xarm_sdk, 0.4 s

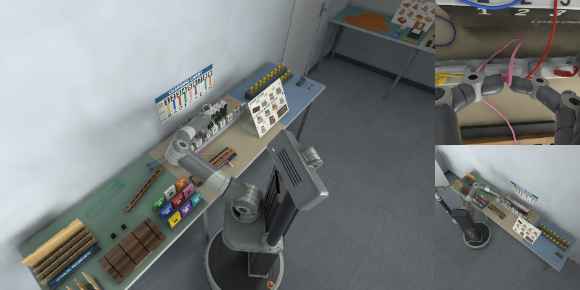R 380 -593 123, 16 -31 -94, -66 -74 13, 6, tips 0 -17 158, 30 96 176, 0 12 161, -30 95 176. Base. Camera 154 574 1442, 5 -64 -76, -100 -7 0
arm.set_servo_cartesian([379.8, -593.2, 122.6, 171.9, -19.1, -38.8])
arm.set_gripper_position(31)
arm.move_thumb(0.0, -16.7, 158.3)
arm.move_index(30.3, 96.2, 175.8)
arm.move_middle(0.0, 12.1, 160.6)
arm.move_ring(-30.3, 94.6, 176.5)
base.move(0.0, 0.0, 0.0)

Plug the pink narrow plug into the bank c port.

arm.set_servo_cartesian([380.9, -593.1, 121.4, 172.5, -18.8, -39.1])
arm.set_gripper_position(0)
arm.move_thumb(0.0, -16.2, 156.4)
arm.move_index(30.3, 111.4, 167.2)
arm.move_middle(0.0, 10.6, 157.1)
arm.move_ring(-30.3, 113.7, 164.9)
base.move(0.1, 0.0, 0.0)
